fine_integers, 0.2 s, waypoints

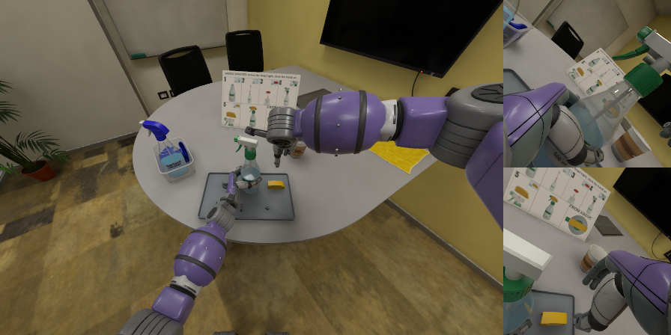R 571 -100 179, 0 -1 -100, 91 -42 0, 49, tips 14 15 124, 23 79 125, 6 79 125, -10 40 66. L 577 -6 84, 55 -82 -14, -83 -56 0, 61, tips 16 -11 124, 20 -89 127, 4 -86 125, -13 -87 122. Base. Head 0 48. Camera 154 0 591, 67 0 -74, 0 -100 0
57073,-10027,17905,26467,16841,-75,4857,1437,1514,12400,2331,7864,12499,617,7878,12472,-992,4034,6552,57744,-584,8414,17635,-9365,15297,6135,1628,-1070,12406,2036,-8853,12693,355,-8556,12525,-1295,-8725,12171,0,0,0,4,8375

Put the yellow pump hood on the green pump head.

57074,-10013,14005,24954,19126,5,4866,1453,1520,12403,2356,7934,12509,615,7872,12476,-1046,4070,6511,57738,-584,8423,17646,-9362,15279,4637,1973,-5974,10811,2057,-6760,12687,408,-6553,12116,-1299,-7903,12117,-14,11,0,6,8368
